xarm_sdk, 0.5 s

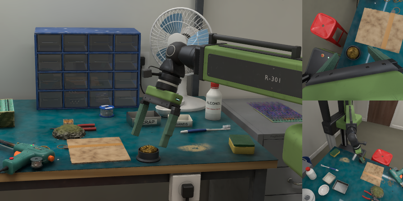R 403 -407 66, 34 19 -92, 51 -86 1, 110. Camera 672 928 541, -19 -95 -26, -98 19 3
arm.set_servo_cartesian([403.1, -406.6, 65.7, 179.5, -23.1, 30.9])
arm.set_gripper_position(850)

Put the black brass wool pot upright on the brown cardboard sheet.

arm.set_servo_cartesian([402.7, -406.4, 26.8, 179.5, -23.2, 30.9])
